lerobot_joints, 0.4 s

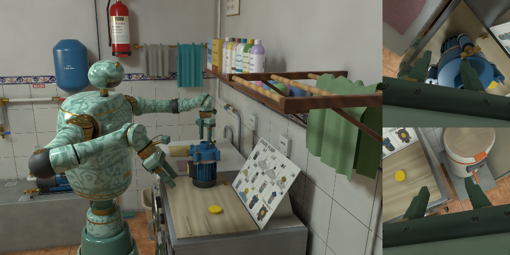R joints 79 83 -61 125 98 -81 -123, 475 -360 294, 61 11 -79, 18 -98 -1, 64. L joints 81 51 -63 101 135 -136 -30, 478 283 237, 0 -1 -100, 78 -62 1, 52. Torso joints 375. Base. Camera 767 -1377 797, -21 94 -28, 98 21 0
{"right_j1.pos": 78.7, "right_j2.pos": 83.1, "right_j3.pos": -61.5, "right_j4.pos": 124.7, "right_j5.pos": 98.3, "right_j6.pos": -80.7, "right_j7.pos": -123.4, "right_grip.pos": 58, "left_j1.pos": 80.8, "left_j2.pos": 50.7, "left_j3.pos": -62.8, "left_j4.pos": 100.8, "left_j5.pos": 134.8, "left_j6.pos": -135.9, "left_j7.pos": -30.3, "left_grip.pos": 47, "t1.pos": 375.1, "forward.pos": 0.0, "left.pos": 0.0, "turn_left.pos": 0.0}

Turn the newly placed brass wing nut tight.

{"right_j1.pos": 78.7, "right_j2.pos": 83.1, "right_j3.pos": -61.5, "right_j4.pos": 124.6, "right_j5.pos": 98.2, "right_j6.pos": -80.7, "right_j7.pos": -123.4, "right_grip.pos": 58, "left_j1.pos": 80.2, "left_j2.pos": 50.4, "left_j3.pos": -60.9, "left_j4.pos": 92.8, "left_j5.pos": 133.3, "left_j6.pos": -137.2, "left_j7.pos": -37.7, "left_grip.pos": 47, "t1.pos": 375.1, "forward.pos": 0.0, "left.pos": 0.0, "turn_left.pos": 0.0}
